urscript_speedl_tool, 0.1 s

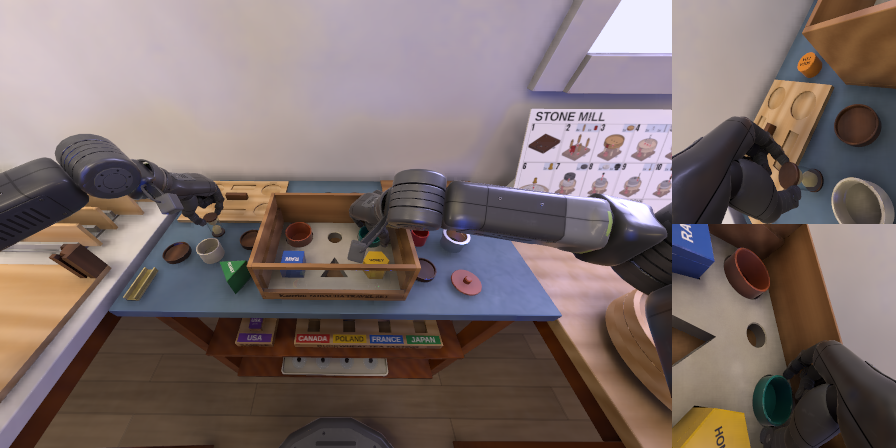R 81 384 344, 26 94 21, -63 0 78, 40, tips 15 9 124, 15 85 126, 6 43 72, -10 40 63, -22 40 56. L -298 368 382, -15 98 9, -51 1 -86, 13, tips 15 -27 124, 16 -67 125, 6 -44 69, -10 -40 61, -21 -40 55. Base. Head 0 32. Camera 430, 0 72 70, 100 0 0

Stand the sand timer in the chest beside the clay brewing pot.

speedl(in_tool([-0.027, -0.006, -0.095, 0.00, 0.00, 0.00]), a=5) # right
rq_move(148) # right
set_thumb([0.000, 0.000, 0.000]) # right
set_index([0.000, 0.000, 0.000]) # right
set_middle([0.000, 0.008, 0.016]) # right
set_ring([0.000, 0.000, 0.000]) # right
set_little([0.000, -0.002, 0.010]) # right
speedl(in_tool([-0.021, -0.002, -0.116, 0.00, 0.00, 0.00]), a=5) # left
rq_move(255) # left
set_thumb([0.000, 0.000, 0.000]) # left
set_index([0.000, 0.000, 0.000]) # left
set_middle([0.000, 0.000, -0.010]) # left
set_ring([0.000, 0.000, 0.000]) # left
set_little([0.000, 0.000, 0.000]) # left
set_base([0.000, 0.000, 0.00])
set_head([0.00, 0.00])
